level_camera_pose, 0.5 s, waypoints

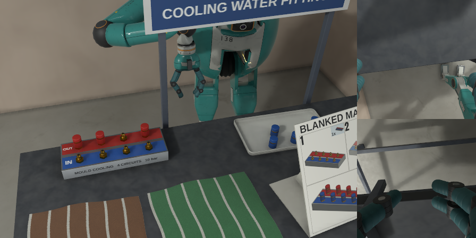R 29 801 1099, 4 98 -21, 98 0 21, 37, tips 0 -27 146, 12 27 147, -12 27 147. L 723 611 1133, 1 99 -13, -100 0 -7, 126, tips 0 75 145, 12 -74 147, -12 -74 147. Base. Camera 877, 0 64 77, 100 1 0
R507700525504598479598500521037t500500500i500500500m500500500 L681653533501599487400500493126t500500500i500500500m500500500 B500500500

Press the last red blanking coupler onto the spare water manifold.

R552701509510594467596500528037
